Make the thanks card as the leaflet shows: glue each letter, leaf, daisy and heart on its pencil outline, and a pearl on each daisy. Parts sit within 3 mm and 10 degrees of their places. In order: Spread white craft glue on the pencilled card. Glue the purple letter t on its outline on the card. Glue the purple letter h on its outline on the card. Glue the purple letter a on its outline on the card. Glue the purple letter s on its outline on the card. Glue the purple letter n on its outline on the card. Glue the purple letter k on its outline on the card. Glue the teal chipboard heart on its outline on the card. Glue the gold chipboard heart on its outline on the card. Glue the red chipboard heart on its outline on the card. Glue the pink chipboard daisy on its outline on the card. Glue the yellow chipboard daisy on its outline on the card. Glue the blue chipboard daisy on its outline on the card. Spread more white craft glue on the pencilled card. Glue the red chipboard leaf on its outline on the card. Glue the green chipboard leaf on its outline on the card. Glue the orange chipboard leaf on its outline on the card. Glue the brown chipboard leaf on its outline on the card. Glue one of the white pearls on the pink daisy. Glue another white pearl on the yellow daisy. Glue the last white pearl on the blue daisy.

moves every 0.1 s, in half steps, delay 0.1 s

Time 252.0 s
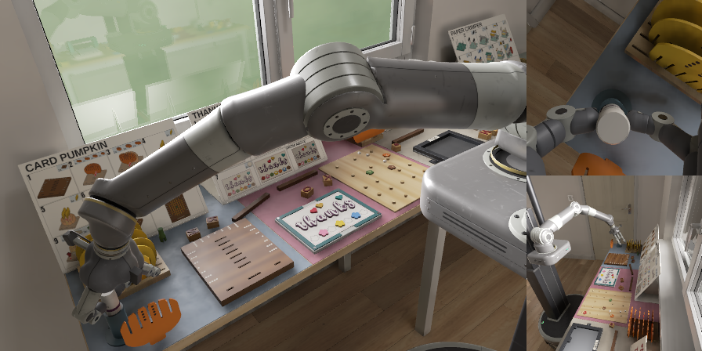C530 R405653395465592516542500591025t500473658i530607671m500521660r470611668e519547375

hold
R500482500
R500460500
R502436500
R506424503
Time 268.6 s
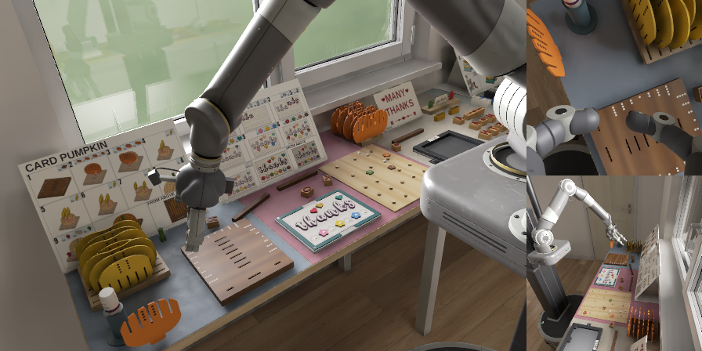C530 R450636421468595495480498598025t500473657i530623658m500521659r470622659e540503406

R608500571501456492500t500501501i500502498m500503501r500503498
R610502569501456492500
R610502571501454492500
R608500571503454492500i500502498
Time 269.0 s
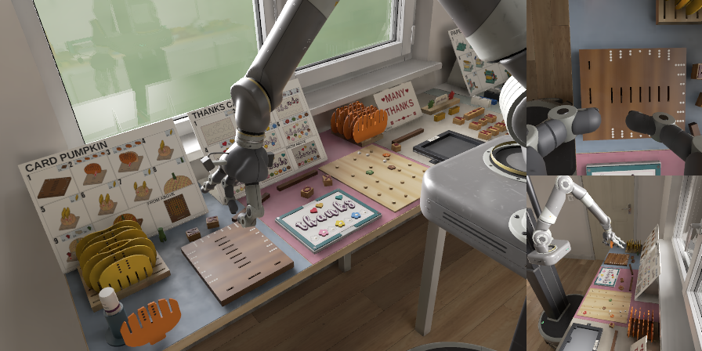C530 R475636436475596487448498585025t500474658i530623659m500523660r470625657e552495425

R608500571503456494500
R608502569503456494500e543486537
R608502571503456494500
R608500571505456493500
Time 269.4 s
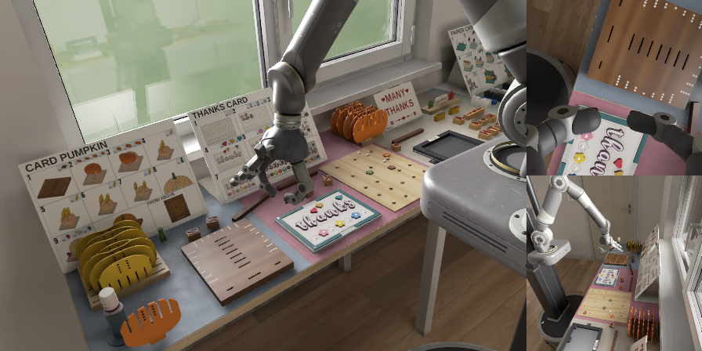C530 R499636451484597483421497562026t500474658i530622659m500523660r470625657e564491435

R610500571505456495500
R610500571505456495500
R608500569505456495500
R608502569506456497500
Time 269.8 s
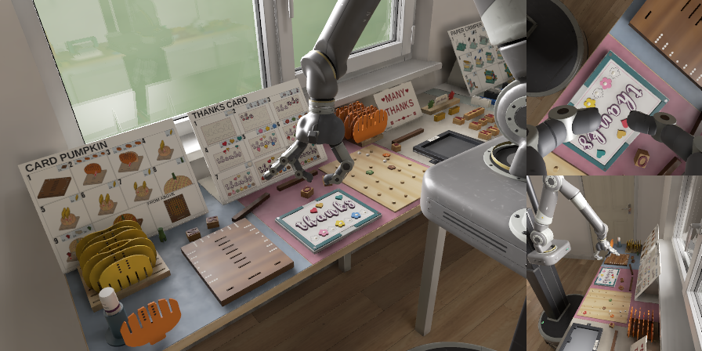C530 R523635466491598484405497531026t500474658i530623659m500523660r470625657e575488441

R610502569506456497500
R612500568508456497500
R610500569508456499500
R609500567506456499500
